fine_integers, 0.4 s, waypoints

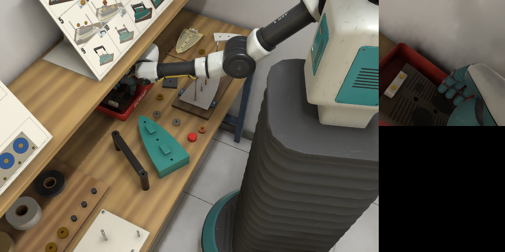R 622 -261 40, 1 0 -100, 94 -33 1, 55, tips 15 14 124, 21 84 126, 4 83 125, -13 77 121, -28 79 109. Base. Camera 277 642 1035, 7 -61 -79, -99 -12 1
62179,-26131,4040,25596,18121,93,5456,1509,1390,12444,2097,8386,12552,363,8305,12541,-1276,7719,12141,-2765,7927,10911,0,0,0

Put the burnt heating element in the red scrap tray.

62137,-26182,2154,25588,18111,120,3989,1700,3666,12041,2093,6991,12434,383,7432,12383,-1273,7724,12138,-2759,7945,10910,-10,-9,-2
